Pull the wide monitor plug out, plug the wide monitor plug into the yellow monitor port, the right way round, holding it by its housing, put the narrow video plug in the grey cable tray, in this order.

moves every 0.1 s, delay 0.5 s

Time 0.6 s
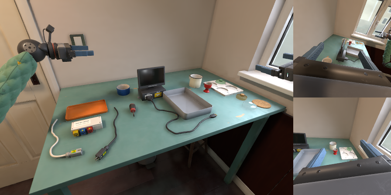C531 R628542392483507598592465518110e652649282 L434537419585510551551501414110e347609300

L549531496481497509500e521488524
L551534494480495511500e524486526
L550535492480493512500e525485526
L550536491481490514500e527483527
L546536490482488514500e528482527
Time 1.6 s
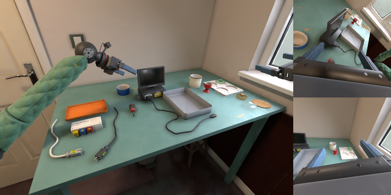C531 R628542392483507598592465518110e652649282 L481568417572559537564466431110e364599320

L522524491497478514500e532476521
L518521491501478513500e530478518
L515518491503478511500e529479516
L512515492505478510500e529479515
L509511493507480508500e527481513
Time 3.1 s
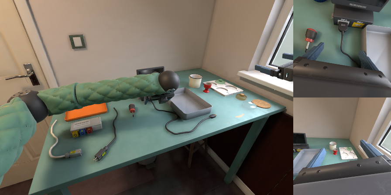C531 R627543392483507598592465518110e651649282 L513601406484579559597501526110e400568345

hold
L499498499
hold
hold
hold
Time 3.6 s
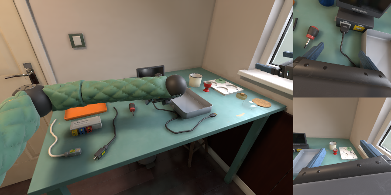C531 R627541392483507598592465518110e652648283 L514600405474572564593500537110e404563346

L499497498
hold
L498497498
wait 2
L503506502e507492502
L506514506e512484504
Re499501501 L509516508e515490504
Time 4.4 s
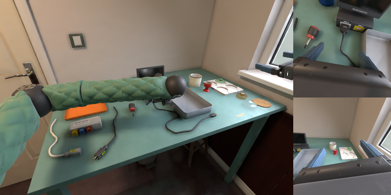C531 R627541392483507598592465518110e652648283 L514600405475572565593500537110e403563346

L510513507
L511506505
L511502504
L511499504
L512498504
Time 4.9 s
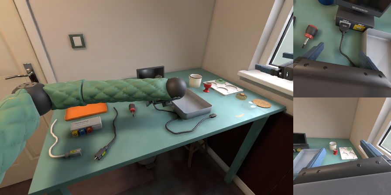C531 R627542392483507598592465518110e652649282 L515604407474572565593500537110e405560347

L512498503
L510498503500500500500
L506498501
hold
hold
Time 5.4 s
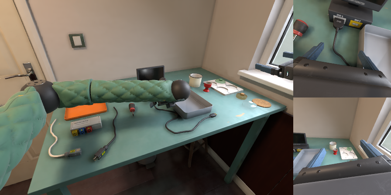C531 R627541392483507598592465518110e652648283 L520607410474572565593500537110e411560348

L490496503500500500489
L481493508501500500470
L470489514
L465488516501500500480
L468489515
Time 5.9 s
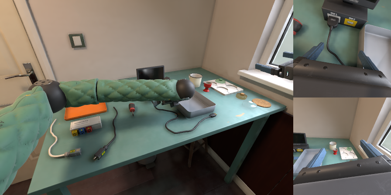C531 R627542392483507598592465518110e651648283 L525607412474572565593500537110e415560349

L475492512
L484494510
L489497508501500500500
L495498504
hold
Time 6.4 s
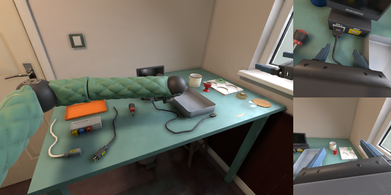C531 R627541392483507598592465518110e652648283 L514604417474571565593500537071e406558347

R499498498
L499498499
hold
hold
L497506506500500500494
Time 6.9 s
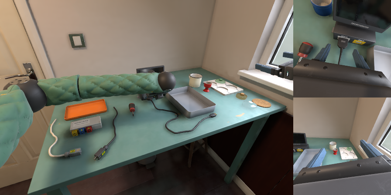C531 R627542392483507598592465518110e652648283 L506602422474571566593500537071e401557345

L495514512500500500491
L493518516
L494516515500500500500
L494513513e507506502
L496509509e507504502
L497504505e504504501
Le504505501
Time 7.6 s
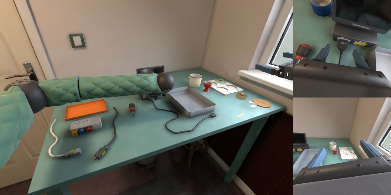C531 R627542392483507598592465518110e652648283 L506604424474571566593500537071e401559346

hold
L500497499500500500460
L499499499500500500460
L499499499500500500460
L498498499500500500462
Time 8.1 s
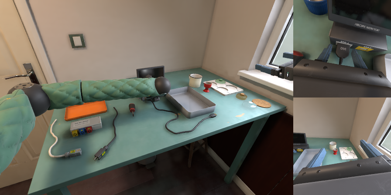C531 R627542392483507598592465518110e652649282 L503612431474571566593500537062e401561346

hold
hold
L500498494
L502498490
L504498485
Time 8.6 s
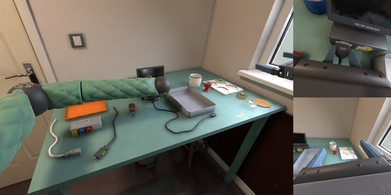C531 R627542392483507598592465518110e652648283 L503612431474571566593500537038e401561346

L506498481
L508498483
L510498492
L517500501
L523500507
L528499509
L528497509
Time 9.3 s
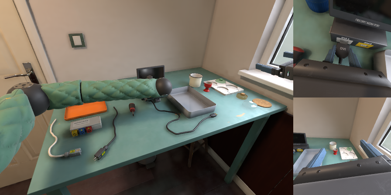C531 R627541391483507598592465518110e652648282 L505612427474571566593500537038e401561345

L520497509
L511498509
L503498509
L498498508
hold
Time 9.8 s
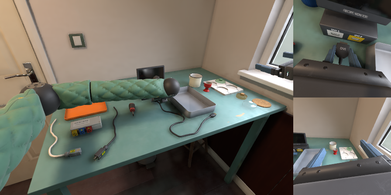C531 R627542392483507598592465518110e652648283 L513612428474571565593500537038e411562348

L498499501
hold
L499498499
hold
hold
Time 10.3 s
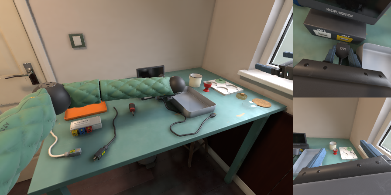C531 R627541392483507598592465518110e652648283 L520612433474571565593500537038e417562349

L498498502
L497498505
L497498506
L497498505
hold
L498498502
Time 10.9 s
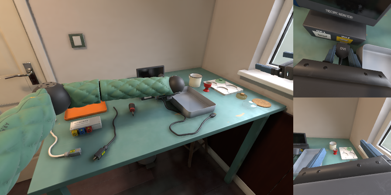C531 R627542392483507598592465518110e652648283 L520612434474571566593500537038e417562349

hold
hold
L497498505
L496498507
L495498509
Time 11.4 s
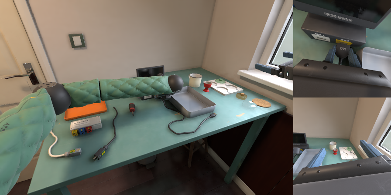C531 R627541392483507598592465518110e651648283 L519612436474571565593500537038e417563349

L495499510
L495499510
hold
L497498504
L498498501
L499498498
L500498497
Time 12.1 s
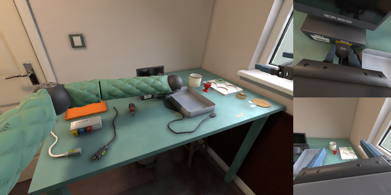C531 R627541392483507598592465518110e651648283 L519612438474572565593500537038e418563350

L500498496
hold
hold
hold
L500498496500500500516
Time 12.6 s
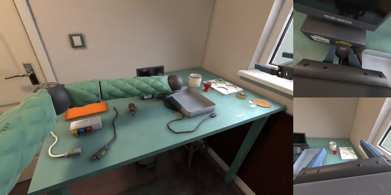C531 R627542392483507598592465518110e651648283 L518612438474571565593500537038e418563349

hold
hold
hold
hold
hold
hold
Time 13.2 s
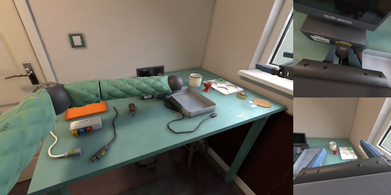C531 R627541391483507598592465518110e652648282 L519612437474571566593500537038e417562349

hold
L501491493
L504481486
L509470477500501500500
L513464471500503500500
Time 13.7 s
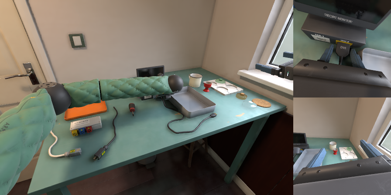C531 R627542392483507598592465518110e652648283 L519612437474571566593500537054e417563349

L518467468500509500500
L522476470499514500500e501486500
L523485475499518500500e500492500
L523490478499519501500
L522495478498520501500
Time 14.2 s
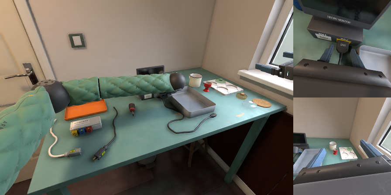C531 R627541392483507598592465518110e652648282 L521606432474571566593500536054e417559349

L522494479498519500500
L523494478499520500500
L523494478499520500500
L522493478499520500500
L522493478498520500500
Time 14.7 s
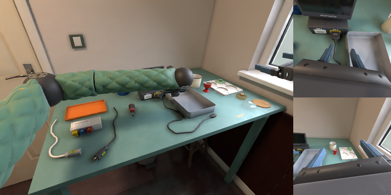C531 R627542392483507598592465518110e651649282 L531596419488571569599501516054e414553349

L522493478498519500500
L522494478499519500500e501500500
Re499501499 L522494477499520500500e502501500
L521494477499520500500
L522492476499520500500
